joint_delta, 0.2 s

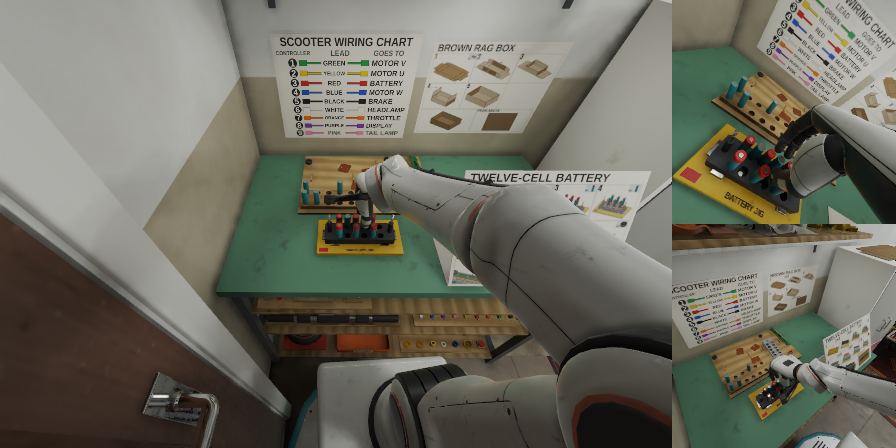R joints -6 -15 136 -27 22 22, 531 43 85, 8 -2 -100, 100 -6 8, 28, tips 21 42 176, 34 91 178, 9 91 178, -14 58 89, -31 56 80. Torso joints 371. Base. Camera 19 152 635, 66 -4 -75, -5 -100 0

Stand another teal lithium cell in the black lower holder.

R496481472522553450501t500500500i500500500m500500500r500500503l501500502 B500500500
